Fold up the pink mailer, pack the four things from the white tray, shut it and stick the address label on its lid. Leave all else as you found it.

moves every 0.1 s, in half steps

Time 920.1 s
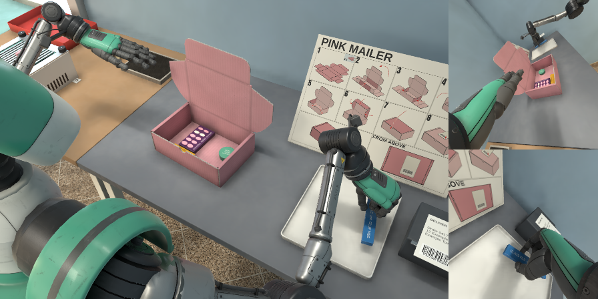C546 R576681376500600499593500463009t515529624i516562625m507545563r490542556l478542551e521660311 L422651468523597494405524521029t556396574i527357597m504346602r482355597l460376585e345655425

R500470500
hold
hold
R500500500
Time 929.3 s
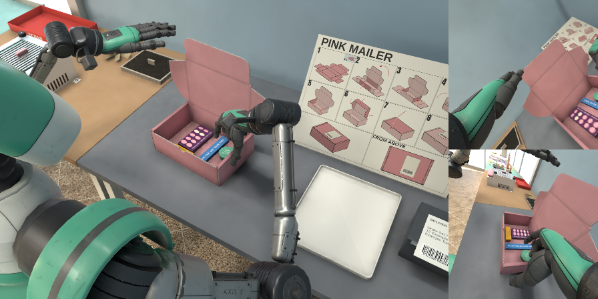C546 R494666410466594496462490592054t515499624i515594625m506544574r490540566l479539559e515665321 L447634458538588529428548450029t555396574i527357597m504346602r482355597l460376585e349662421

R543538445489540524500 L581468463505450485500
R528548461493526517500 L596480458504464489500t501500500
R514540482497512507500 L606496456503482494500
R503528496 L608508456
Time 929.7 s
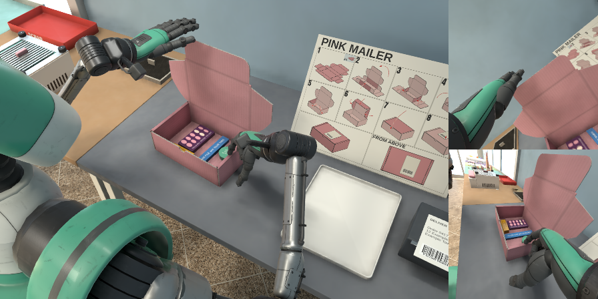C546 R499674404456590498478491597054t515499624i515594625m506544574r490540566l479539559e514669307 L468631449537584539443554437030t557396574i527357597m504346602r482355597l460376585e371662424

R500520502 L602516459
R498518500498500500500 L578526466t499499500
R498518500 L545540480t498499500
Ri498499500 L517544495t499500500
